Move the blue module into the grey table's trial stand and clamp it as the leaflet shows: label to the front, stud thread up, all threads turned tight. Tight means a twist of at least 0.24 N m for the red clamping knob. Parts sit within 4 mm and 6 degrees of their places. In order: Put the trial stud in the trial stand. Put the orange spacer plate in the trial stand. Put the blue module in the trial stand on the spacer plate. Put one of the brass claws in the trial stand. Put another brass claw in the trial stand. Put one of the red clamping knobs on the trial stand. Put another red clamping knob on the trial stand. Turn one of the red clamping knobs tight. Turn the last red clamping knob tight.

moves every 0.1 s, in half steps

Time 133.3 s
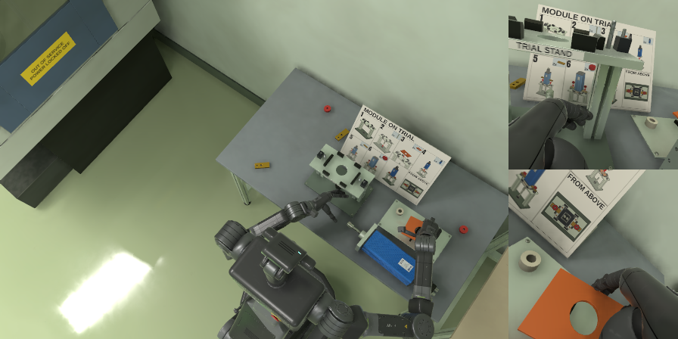C566 R621984376500600500555500584085t515499625i524599626m506597626r490542556l478541551e592932279 L538980403574562476457516411096t515512623i521394624m504394625r487393622l472396602e422973362

R441408549497502497500r500501499
R436406551499504499500
R434408553500504497500
R436408551500504497500
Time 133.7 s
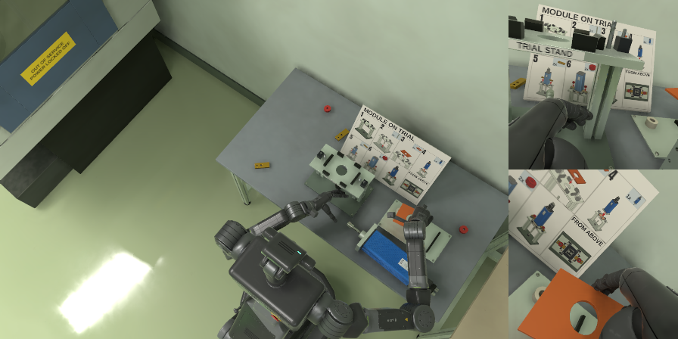C566 R610967386502600499556499583085t515499625i524599626m506597626r490543556l478541551e593930288 L538980403574562476457516411096t515512623i521394624m504394625r487393622l472396602e422973362

R436408551499502496500e502474571
R436408551497502497500e500470575
R434408553499502496500e496468579
R434408553500504497500e490468585
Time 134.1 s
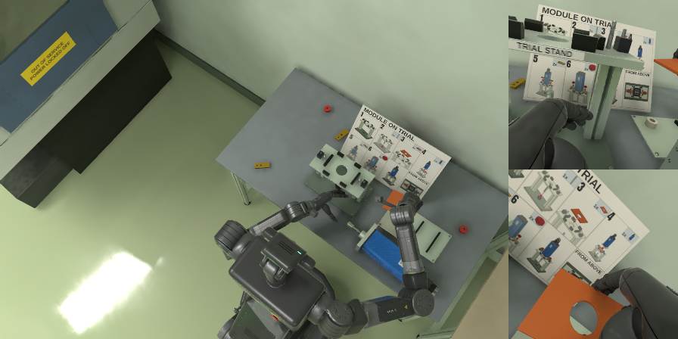C566 R598950396504600499558499582085t515499625i524599626m506597626r490543556l478541551e593925302 L538980403574562476457516411096t515512623i521394624m504394625r487393622l472396602e422973362

R434406553500504497500
R436408551497504497500
R436406551t502518501i498489502
R436408551499502496500
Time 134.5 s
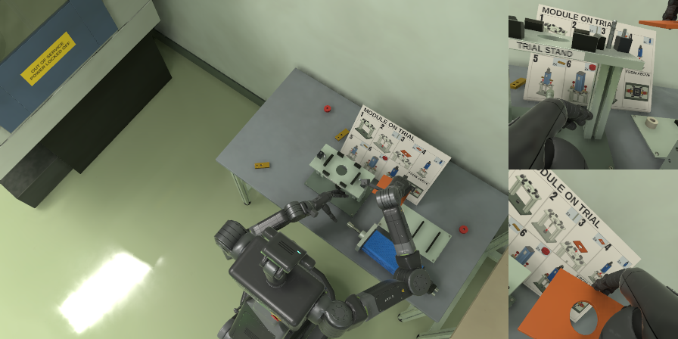C566 R586932406506600497560498580085t515499625i524599626m506597626r490543556l478541551e589917319 L538980403574562476457516411096t515512623i521394624m504394625r487393622l472396602e422973362

R434412550
R431428550500502497500
R427450548500502500500e461458566
R420488550501502501500e467460552
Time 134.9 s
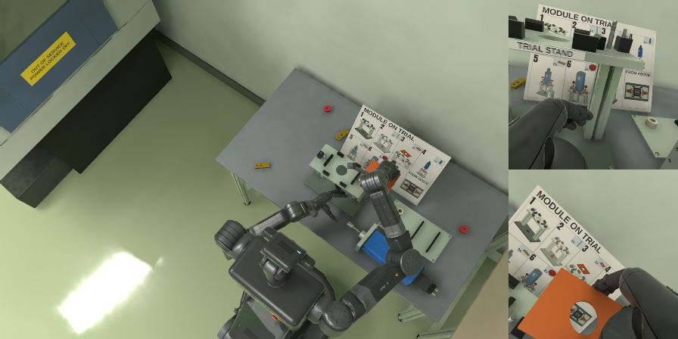C566 R573918416508600497561498579085t516498625i523599626m506597626r490543556l478541551e582908334 L538980404574562476457516411096t515512623i521394624m504394625r487393622l472396602e422973362

R414520550501502504500e472458541
R412544549503502506500e473466535
R412552547503502509500e463488539
R412558547503500509500e453514540
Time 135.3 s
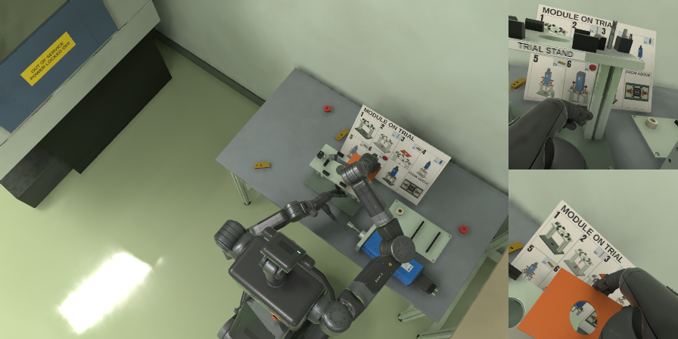C566 R556925426504600498562499578085t516498625i523599626m506597626r490543556l478541551e576901342 L538980404574562476457516411096t515512623i521394624m504394625r487393622l472396602e422973362

R416558542503500509500t499518501i500489502e447528540
R432558536503500506500e454530530
R449554525e466528519
R474544511503500503500
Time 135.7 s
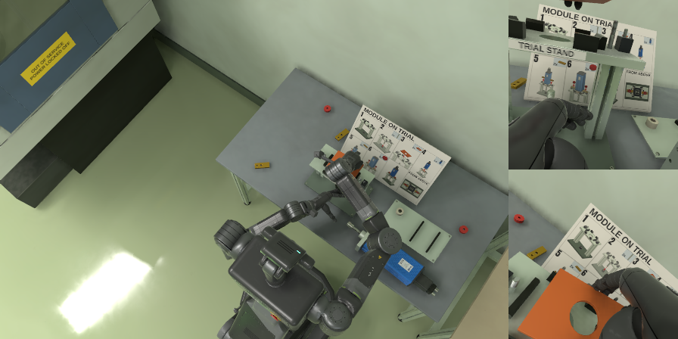C566 R543936433500600499562501578085t515498625i524599626m506597626r490543556l478541551e567907348 L538980404574562476457516411096t515512623i521394624m504394625r487393622l472396602e422973362

R489530503501500501500
R500516497
R500504497
hold
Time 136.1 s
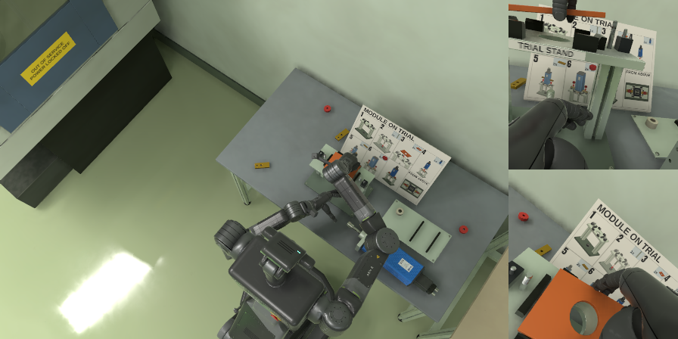C566 R541941434500600499562501578085t515498625i524599626m506597626r490543556l478541551e566909348 L538980404574562476457516411096t515512623i521394624m504394625r487393622l472396602e422973362

hold
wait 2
Rt502518501i498489502
R501496496
hold
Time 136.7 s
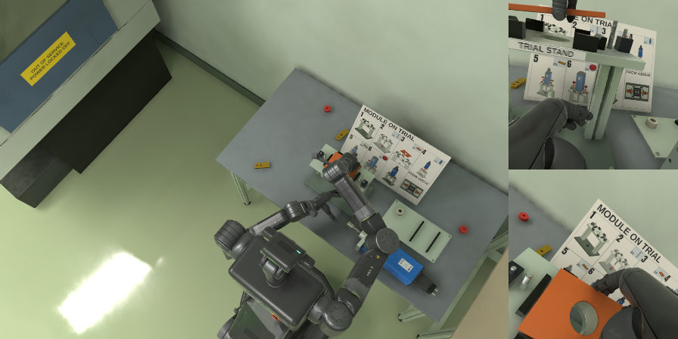C566 R541941434500600499562501578085t515498625i523599626m506597626r490543556l478541551e566909348 L538980404574562476457516411096t515512623i521394624m504394625r487393622l472396602e422973362

hold
hold
R503502497504500507500
R506506497507502513500
R507514496510502516500
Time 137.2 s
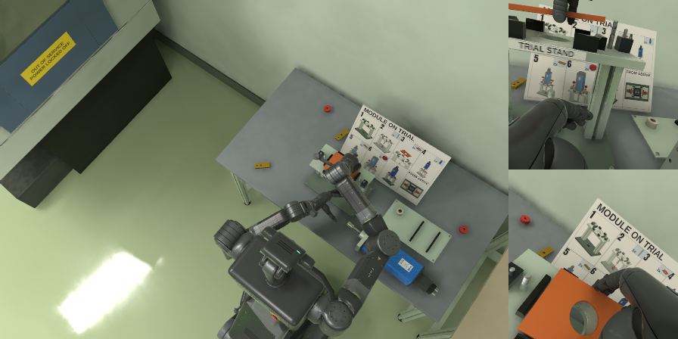C566 R542942434495600502563502578085t516498625i523599626m506597626r490543556l478541551e568911347 L538980404574562476457516411096t515512623i521394624m504394625r487393622l472396602e422973362

R506518497508502514500
R503524497507500510500
R501524499
R499520499
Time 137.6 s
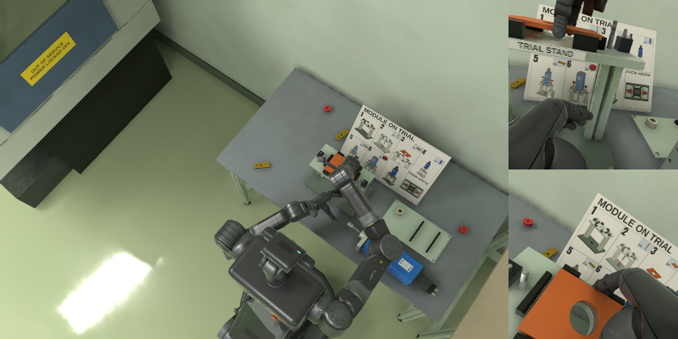C566 R542947434489599506563502578085t516498625i523599626m506597625r490543556l478541551e570915344 L538980404574562476457516411096t515512623i521394624m504394625r487393622l472396602e422973362

R499514499
Rt500518501i500489502
hold
hold
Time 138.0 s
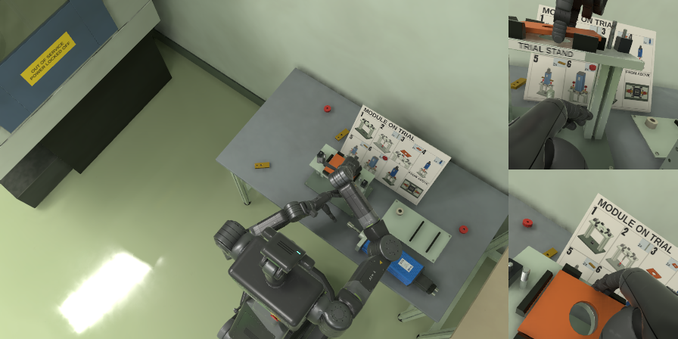C566 R542947434490599507563501578084t515498625i523599626m506596625r490543556l478541551e570916344 L538980403574562476457517411096t515512623i521394624m504394625r487393622l472396602e422973362

Rt500514501i499492502m500495501
Rt500505501i500497501m500498501
Rt501500500i500501500m500501500
Rt500499500i500501500m500502500
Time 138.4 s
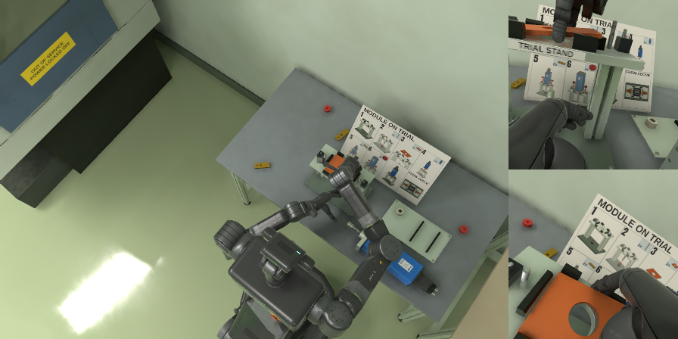C566 R542947434490599507563501578088t515496625i524601626m506597625r490543556l478541551e570916343 L538980403574562476457516411096t515512623i521394624m504394625r487393622l472396602e422973362

Rt500499500i500501499m500503500
Rt500498500i500501499m500503500
Rt500495499i500503499m500509500r500499502l500499501
Rt500493498i500505498m500512500r500497503l500499504
Rt500494499i500506498m500513501r500498506l500499503
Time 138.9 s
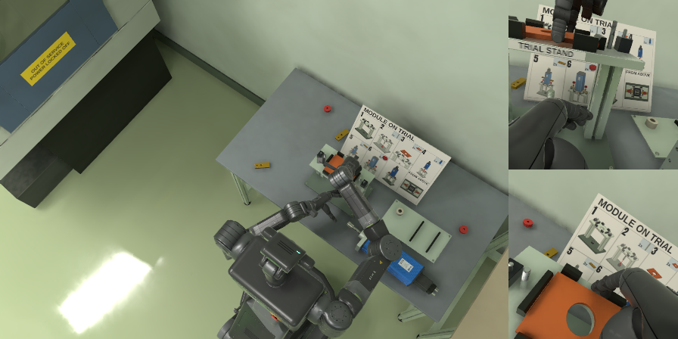C566 R542947434490599507563501578096t515490623i523602626m506605624r490541558l478540553e569916344 L538980403574562476457516411096t515512623i521394624m504394625r487393622l472396602e422973362

Rm501510500r500499504l501499506
Rt500499500i500504499r500500503l501499504
Rm501500500r500501504l501499504
Rm500498501r500500504
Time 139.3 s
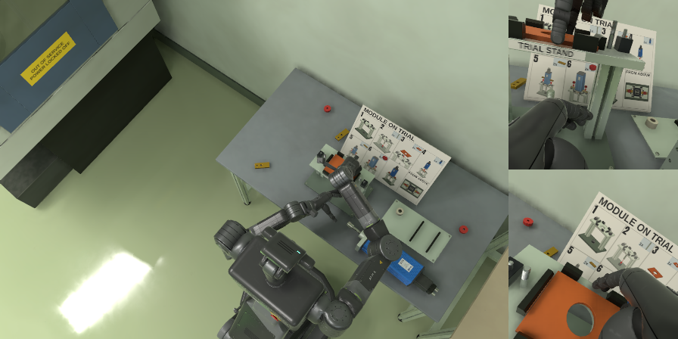C566 R542948434489599507563502578096t515488623i523606624m507611625r490540563l479539558e569917343 L538980404574562476457516411096t515512623i521394624m504394625r487393622l472396602e422973362

Rm499497501
Rm499496501r500500502l500500501
Rm499496501
R500500497m499495501
R500498497m499494501
R500496497
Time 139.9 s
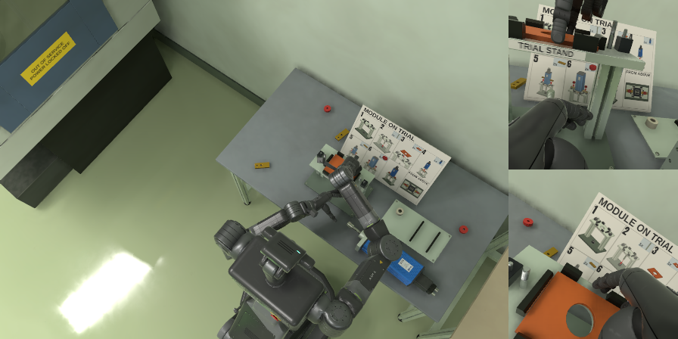C566 R542947434489599507563502578096t515488623i523606624m506608625r490540566l478539560e570916343 L538980404574562476457516411096t515512623i521394624m504394625r487393622l472396602e422973362

R500488497m500494501
R499476499
R499456499m500495501
R499444499m500501500
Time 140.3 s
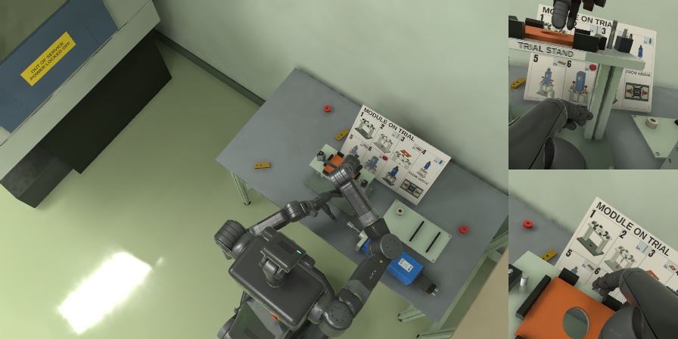C566 R542942434489599506563502578096t515488623i523606624m506603626r490540566l478539560e569915344 L538980404574562476457516411096t515512623i521394624m504394625r487393622l472396602e422973362

R500450497e503468509
R500462497m500503499
hold
R500490497
